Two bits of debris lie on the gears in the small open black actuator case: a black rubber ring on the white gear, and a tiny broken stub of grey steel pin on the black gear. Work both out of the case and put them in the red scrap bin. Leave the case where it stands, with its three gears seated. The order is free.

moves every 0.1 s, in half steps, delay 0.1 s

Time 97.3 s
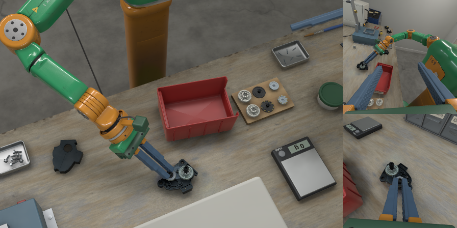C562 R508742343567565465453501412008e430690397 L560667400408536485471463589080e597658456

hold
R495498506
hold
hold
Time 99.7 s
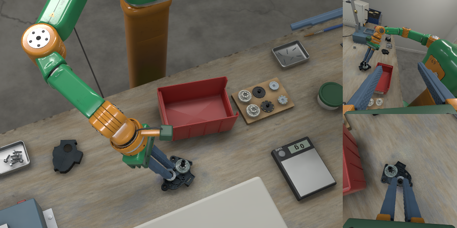C562 R508740343546589495488500401013e449685385 L560667401408536485471464589080e597658456

R501502502500474521500
R499500502500484513500
R499500504499494504500
hold
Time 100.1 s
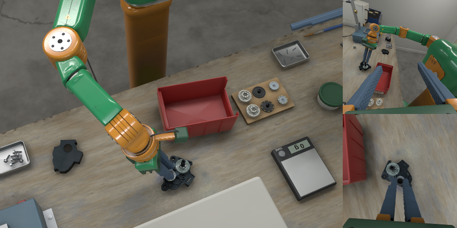C562 R509740343535593501503500400013e456684384 L561667401408536485471464589080e597658456

R497500503
hold
hold
R498502501
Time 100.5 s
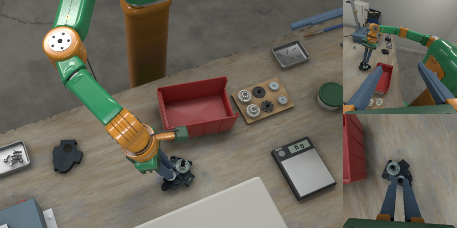C562 R509740343535594501503500400013e456684384 L560667401408536485471464589080e597658456

R496504499
R496508499
R498512501
R499512502
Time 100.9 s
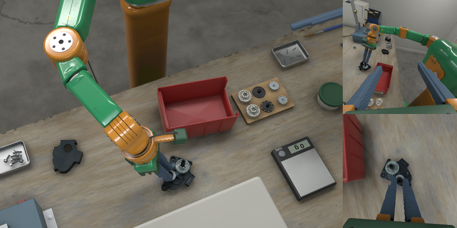C562 R508742342536593501503500400013e456684384 L560667401408536485471464589080e597658456

R499508502
R499504502501500502500
hold
R499500504
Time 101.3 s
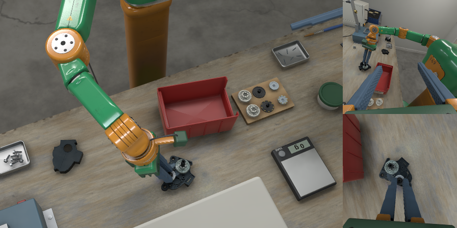C562 R508743342535594501503500400013e457685384 L560667401408536485471464589080e597658456

hold
hold
hold
R499500502500500500488
